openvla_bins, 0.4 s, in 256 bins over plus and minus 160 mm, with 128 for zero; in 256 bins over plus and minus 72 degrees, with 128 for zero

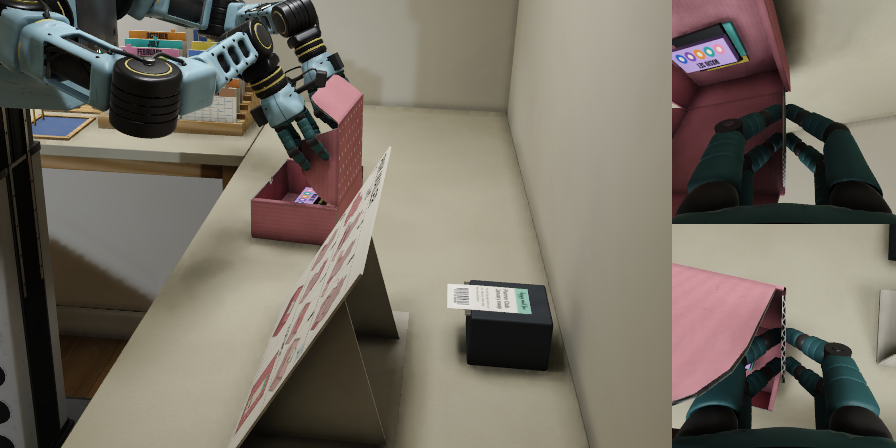R -38 -115 1549, 49 81 33, 1 38 -92, 0, tips 19 -6 131, 19 7 130, -19 6 130, -19 -7 129. L 16 -201 1758, 44 89 13, 46 -34 82, 0, tips 19 7 130, 19 -7 129, -19 -6 131, -19 7 131. Base. Camera 655, 3 -92 -39

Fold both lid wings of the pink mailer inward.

130 124 136 128 154 139 0 128 128 128 128 128 128 128 128 128 128 128 128 127 131 119 128 102 117 0 128 128 128 128 128 128 128 128 128 128 128 128 128 128 128
